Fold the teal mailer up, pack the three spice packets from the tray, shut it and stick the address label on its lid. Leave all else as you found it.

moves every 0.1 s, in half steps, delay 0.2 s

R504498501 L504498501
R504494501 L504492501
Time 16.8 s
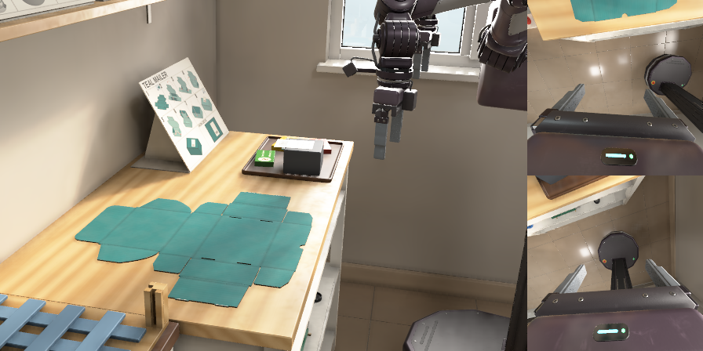C522 R618594710500600500543500590110e669496765 L563599548500600500543500590110e632517580

R504480501e497482497 L504478501e496484501
R504462501e497464497 L504462501e496466501
R504456501e497458497 L504454501e496458501
R504460501e495460496 L504458501e494462500
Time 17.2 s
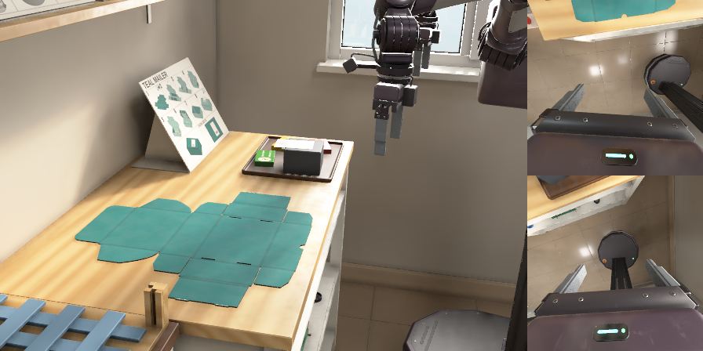C522 R618591710500600500543500590110e669495765 L563595548500600500543500590110e632515580

R502470501e491466495 L504468501e495470496
R502486501e493482496 Le495486496
hold
hold
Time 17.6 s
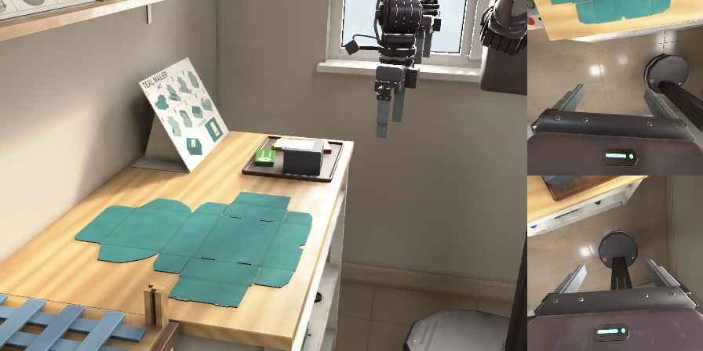C522 R618583710500600500543500590110e669485764 L564588548500600500543500590110e632506580

L503496503
hold
L504496501
B500502501
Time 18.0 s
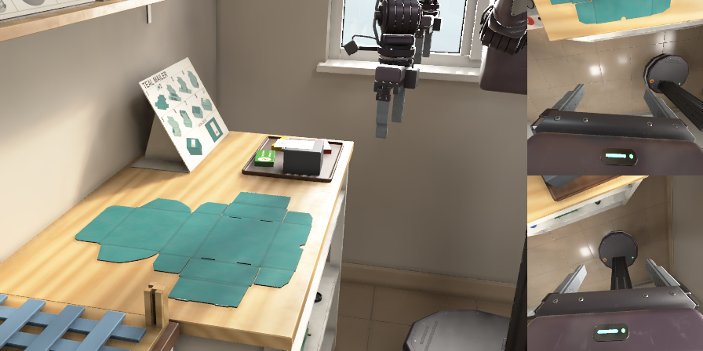C522 R618583710500600500543500590110e669485765 L563588548500600500543500590110e632506580

B501507501
B502512502
B503517503
B504521505
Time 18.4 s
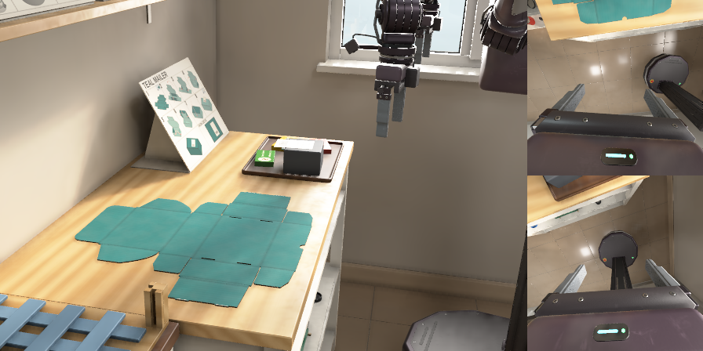C522 R616583708500600500542500591110e667485762 L563587546500600500542500591110e631506577

B505525506
B505529506
B505534506
B506538508
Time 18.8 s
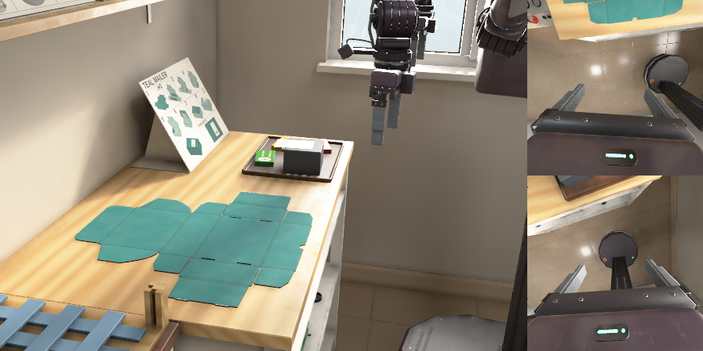C522 R609583697500600500541500591110e659485752 L558588534500600500541500591110e626506567

B507541509
B508543509
B508546509
B508549510
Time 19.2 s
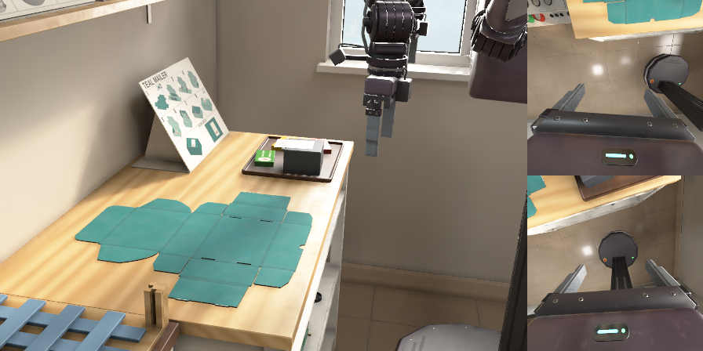C522 R598583680500600500538500592110e647485736 L552588516500600500538500592110e618506550

B508551511
B508553511
B509554511
B509555512
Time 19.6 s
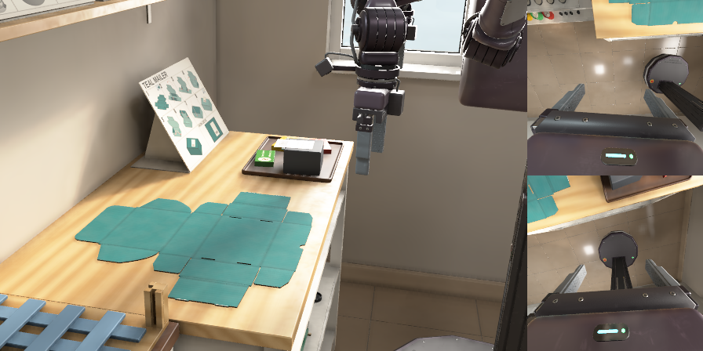C522 R587583661500600500536500593110e636485722 L545588496500600500536500593110e612506535

B509556512
B509556511
B510555511
B509554511
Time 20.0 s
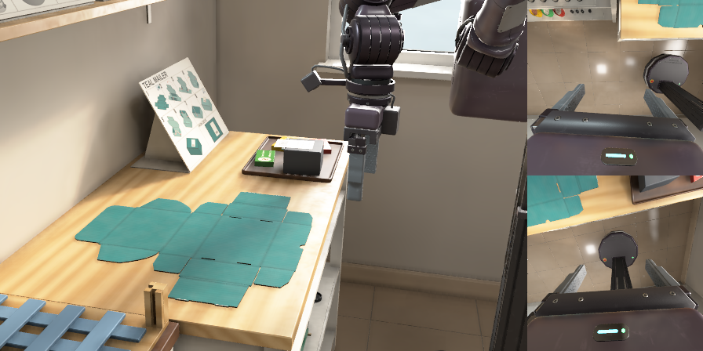C522 R572583633500600500532500595110e617485693 L537588466500600500532500595110e602506505

B509553511
B509551511
B508549511
B507547510
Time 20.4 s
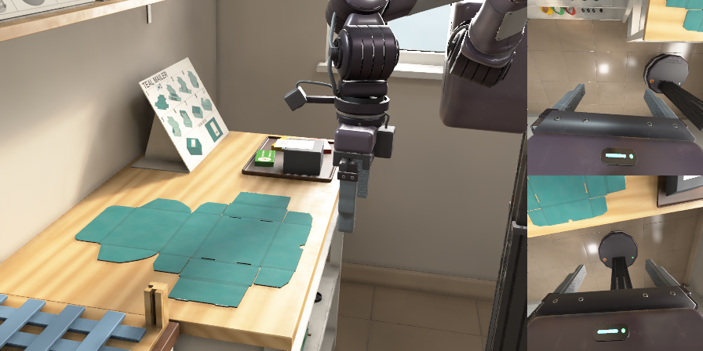C522 R560583609500600500529500596110e603485671 L531588441500600500529500596110e594506483

B507545509
B507542508
B507538508
B506534507
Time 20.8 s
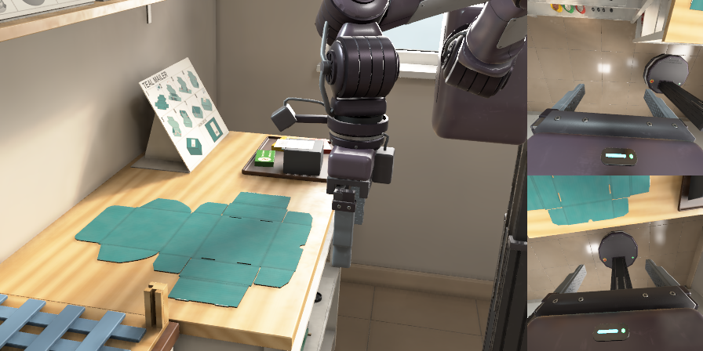C522 R551583588500600500526500597110e592485652 L526588420500600500526500597110e589506463

B505530506
B504526505
B504522505
B503518504
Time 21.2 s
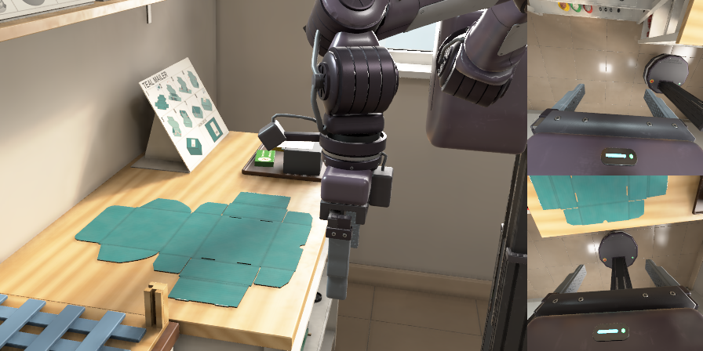C522 R545583574500600500524500597110e585485638 L523588405500600500524500597110e585506450

B502513503
B501508502
hold
hold
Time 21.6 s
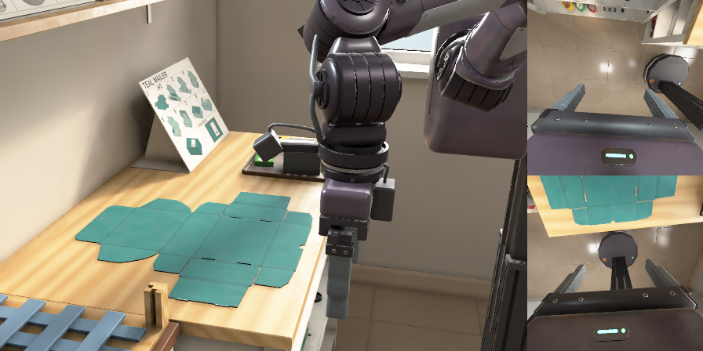C522 R542583568500600500523500597110e581485632 L523588398500600500523500597110e584506444

hold
hold
hold
hold
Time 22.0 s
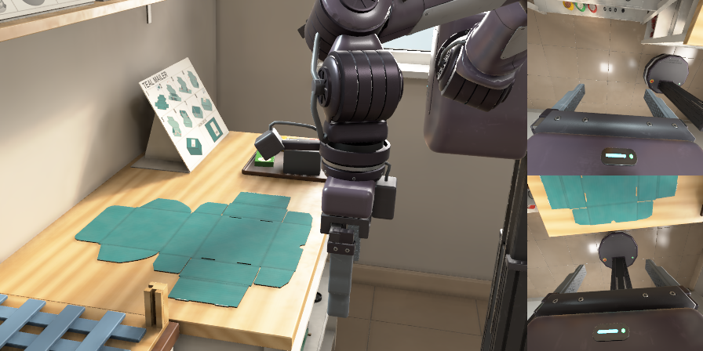C522 R543583569500600500523500597110e582485632 L523587399500600500523500597110e584506444

hold
hold
hold
hold
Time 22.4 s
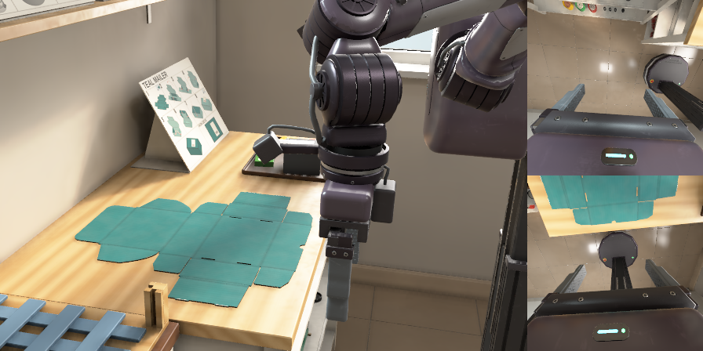C522 R542583568500600500523500597110e581485632 L523588398500600500523500597110e583506443

R504490501e495492494 L504490501e494494498
R502476501e495476494 L502476501e492478498
R502462501e497462495 L502460501e494464500
R504450501e501458496 L503450503e493458502
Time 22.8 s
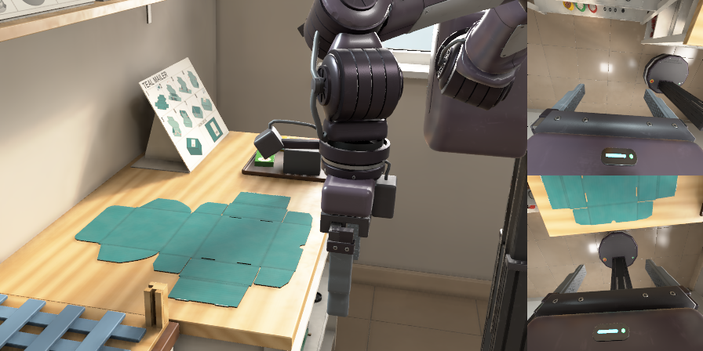C522 R542581568500600500523500597110e581485632 L523586398500600500523500597110e583505444

R503448503e503458497 L505446504e493458502
R503456503e499460496 L505454504e494462500
R504460501e495462494 L503460503e494464498
R504466501e494462494 L502464501e492466498
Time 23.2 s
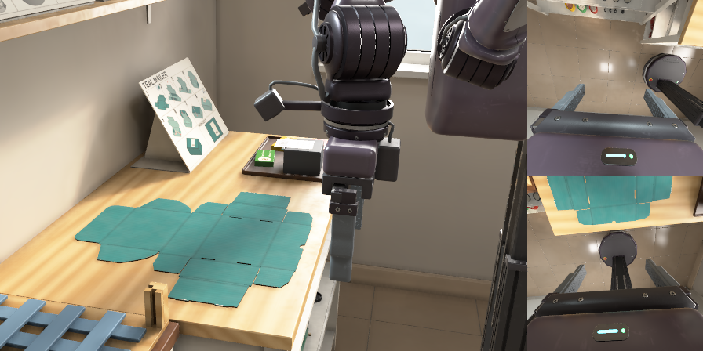C522 R542570568500600500523500597110e582474632 L523574399500600500523500597110e583494444

R502476501e490466493 L502474501e495470494
hold
hold
hold
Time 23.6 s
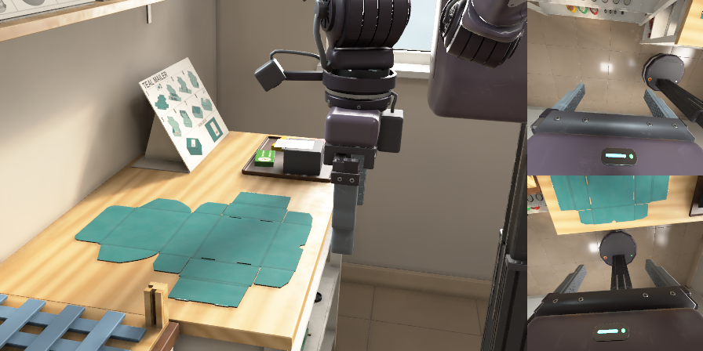C522 R542565568500600500523500597110e581467632 L523569398500600500523500597110e583487443

L503496503
hold
hold
L504502501500498500500
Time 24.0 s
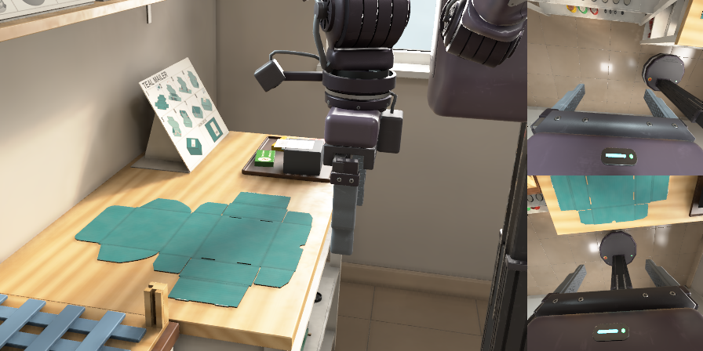C522 R542565568500600500523500597110e581467632 L523569398500600500523500597110e583488443

L503508499502496501500
L503516499501494503500
L502526501501490503500e506526481
L499534502503488503500e503536476
